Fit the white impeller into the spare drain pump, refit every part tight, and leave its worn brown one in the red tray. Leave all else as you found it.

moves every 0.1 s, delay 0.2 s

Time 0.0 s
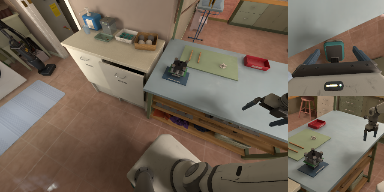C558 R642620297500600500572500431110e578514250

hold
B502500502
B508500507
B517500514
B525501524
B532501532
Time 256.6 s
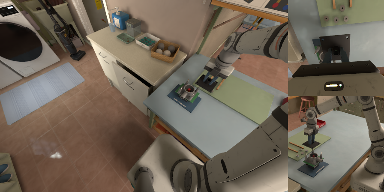C558 R592614347501600500573500431026e565517267

R474506497
R484507498
R493505500
hold
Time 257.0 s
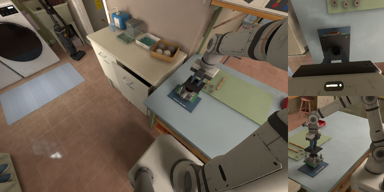C558 R576616346501600500572500431026e560515264

hold
hold
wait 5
R500504500
R500509499
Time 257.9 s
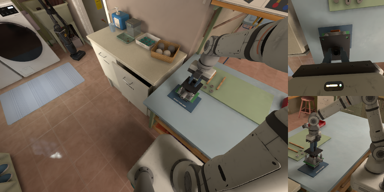C558 R574617346500600500573500431026e559515265

R500511499
R500508500
hold
R500501500
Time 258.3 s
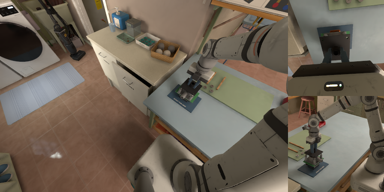C558 R574621345500600500573500431026e559516266

hold
hold
R500505500
R500510500
R500512500
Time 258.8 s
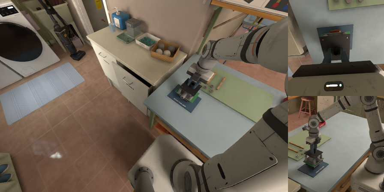C558 R574621346500600500573500431026e559516267

R500509500
hold
hold
hold
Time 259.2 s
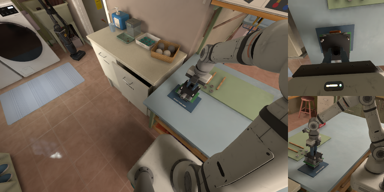C558 R574626346500600500572500431026e560517269

R500501500500500500513
hold
hold
hold
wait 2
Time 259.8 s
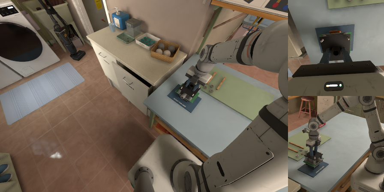C558 R574626346500600500572500431039e560517269

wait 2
R500488500
R501478501
R507475503
R516481507500498500493
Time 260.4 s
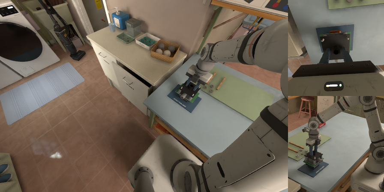C558 R574623346500600500573500431039e560516268

R531488514500490500500
R542495519500480500500
R547505522500469500500
R547513522500462500500
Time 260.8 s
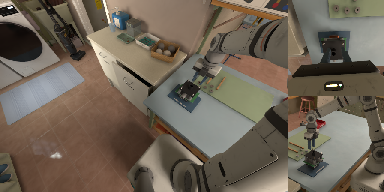C558 R583615350500600500579500439032e562516268

R544521520500459500500
R541529518500459500500
R534537516501459499500
R527542513501459499500
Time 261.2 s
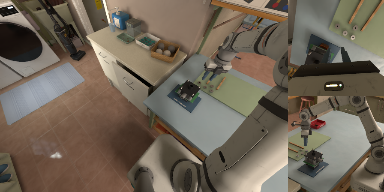C558 R600620358499600500598501481032e571523279

R518540508501458499500
R512536505500459500500
R506526502500465500500
R502517501501474500500
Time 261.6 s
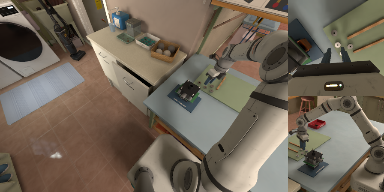C558 R613638363500600500588500547032e579532290

R500508500501485500500
hold
hold
hold
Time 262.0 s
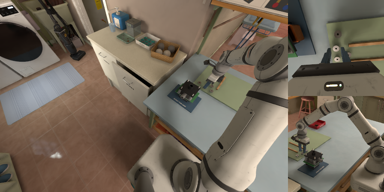C558 R614645364499600500569500572032e581535293

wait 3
R500507500
R500513500
R500514500
R500510500500500499488
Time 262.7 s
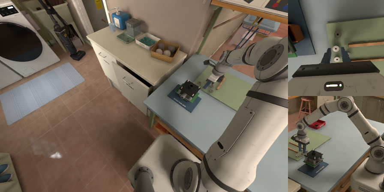C558 R614646364500600501569500572032e582536294

R499505499
R499502499
hold
hold
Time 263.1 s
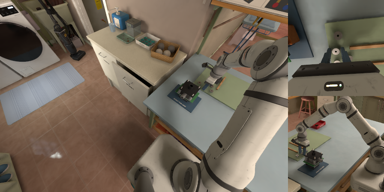C558 R614650364500600500569500572032e582537296

hold
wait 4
R500489500
R499477499500499500500
R494465496500489500500
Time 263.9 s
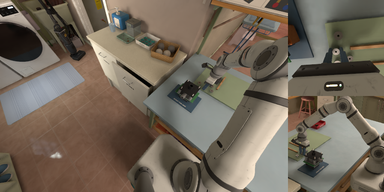C558 R614650364500600500569500572023e582537295

R488461492500476500500
R483459488500464500500
R479461485499457501500
R475464483499453501500
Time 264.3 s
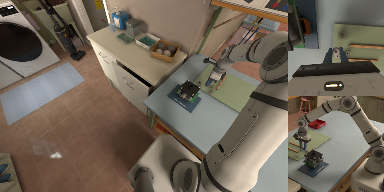C558 R610636361500600501551499586023e579531289

R473467482500452500500
R472470481500452500500
R472474481500452500500
R475480483500452501500
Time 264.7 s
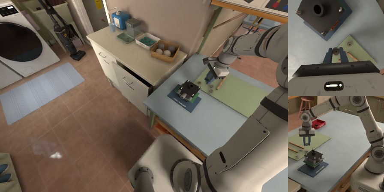C558 R600621354500600500485500599023e571522278

R478484485500453501500
R483490488500460500500
R488495492500469500500
R494499496499482500500
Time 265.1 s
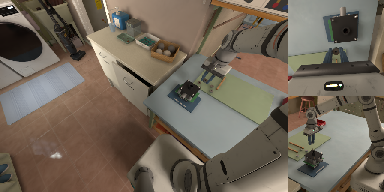C558 R590613347500600500426500567023e565517268

R498500499
hold
hold
hold
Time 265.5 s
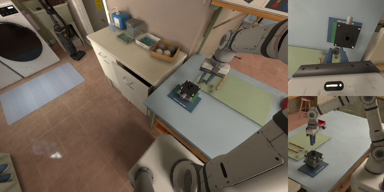C558 R587613346500600500413500549023e563516265

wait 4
R500509499
R500519499
R500521500
R500516500501502500500
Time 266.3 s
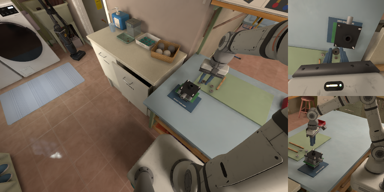C558 R587615346500600500413500549023e563516266

R499511500501512500500
R499509499500523500500
R500509500500529500500
R500509500500528500500
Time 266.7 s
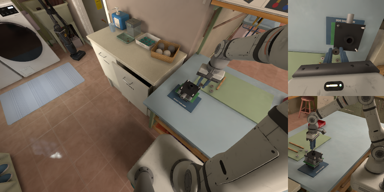C558 R587622346500600500419500559023e564517268

R500505500500517500500
R500501500500506500500
hold
hold
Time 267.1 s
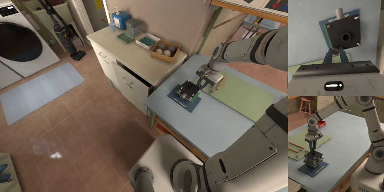C558 R587624346500600500442500581023e564517270

R500501500500525500500
R500501500500549500500
R500501500500560500500
R500501500500561500500
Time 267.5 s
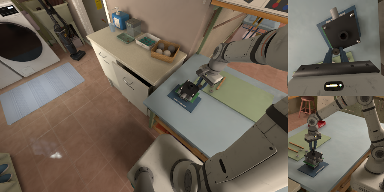C558 R587624346500600500463500593023e564517270

R500501500500562500500
R500501500499562500500
R500501499499562500500
R500501499500561500500
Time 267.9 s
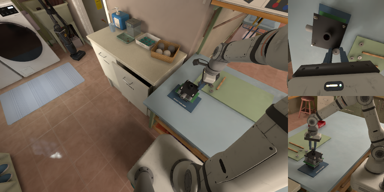C558 R587624346500600500548500588023e564517270

R500501499500561500500
R500501499499562500500
R500501499499562500500
R499501499499561500500
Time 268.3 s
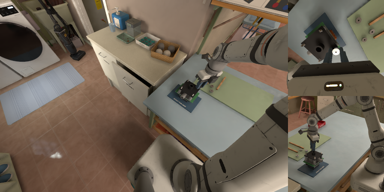C558 R587624346500600500598500518023e564517270

R499501499500561500500
R499501499500562500500
R499501499499562500500
R499501499499561500500
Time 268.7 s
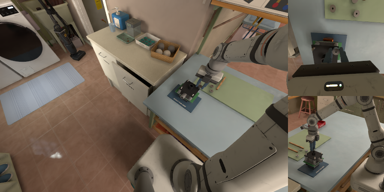C558 R587624346500600500575500434023e564518270

R499501499499561500500
R499501499500561500500
R499501500500562500500
R499501500499562500500
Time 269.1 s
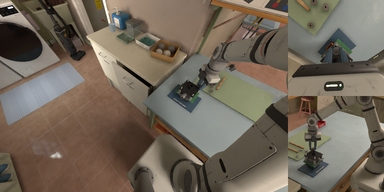C558 R587624346500600500496500400023e564518270

R499501500500561500500
R499501500500561500500
R499501500500562500500
R499501500500558500510
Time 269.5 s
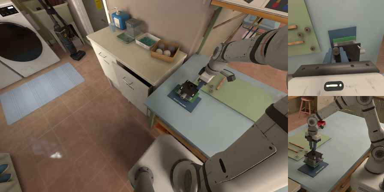C558 R587624346500600500420500440023e564518270

R499501500500537500508
R499501500500511500500
R499500500500479500500
R500499500500453500500
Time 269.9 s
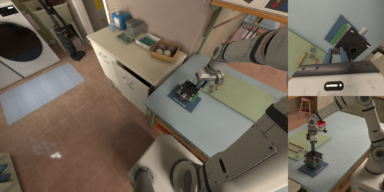C558 R587625346500600500400500502029e564518270

R500499500500441500500
R500500500500439501500
R500500500500439501500
R501500500500439500500
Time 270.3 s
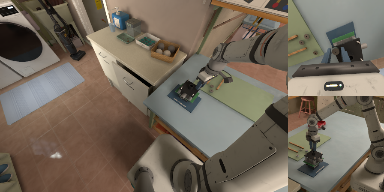C558 R587625346500600500420500441031e564518270

R500500500500439500500
R500500500500439500500
R500500500500439501500
R500500500500439501500
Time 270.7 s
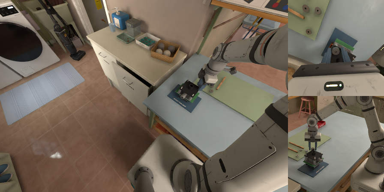C558 R587625346500600499495499400031e565518270

R500500500500439500500
R500499500500439500500
R500499500500439500500
R500500500500439500500
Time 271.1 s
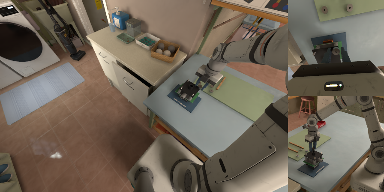C558 R587625346500600500574500433031e564518270

R500500500500439501500
R500500500500439501500
R500500500500439500500
R500500500501439500500
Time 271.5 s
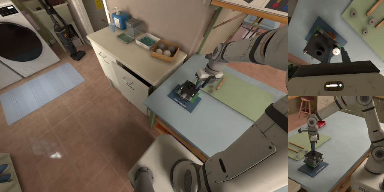C558 R587625346500600500599500516031e565518270

R500500500500439500500
R500500499500439500500
R500500500500439500500
R500499500500439500500
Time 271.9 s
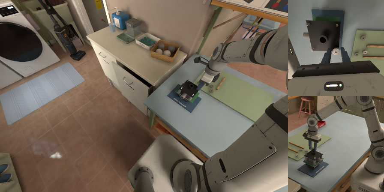C558 R587625346500600500550500586031e564518270

R500499500500439500500
R500500500500439501500
R500500500500439501500
R500500500500443500489
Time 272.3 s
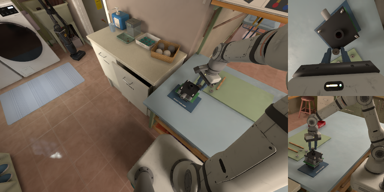C558 R587625346500600500465500594031e564518270

R500500500500463500500
R499500499500484500500
R500500500
hold
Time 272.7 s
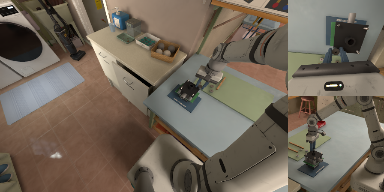C558 R587625346500600500415500552023e565518270

hold
hold
hold
R499500500500525500500
R499500500500550500500
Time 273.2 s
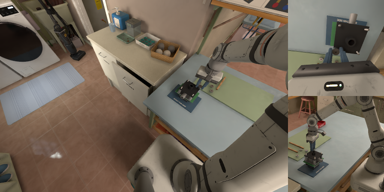C558 R587625346500600500414500551023e564518270

R500500500500560500500
R500500500500561500500
R500500500500561500500
R500500500500561499500
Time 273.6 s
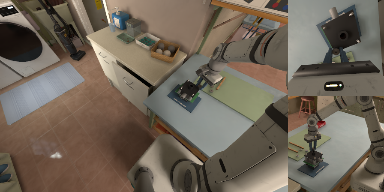C558 R587625346500600500465500594023e565518270

R500500500500561499500
R500500500500561500500
R500500500500561500500
R500500499500561500500
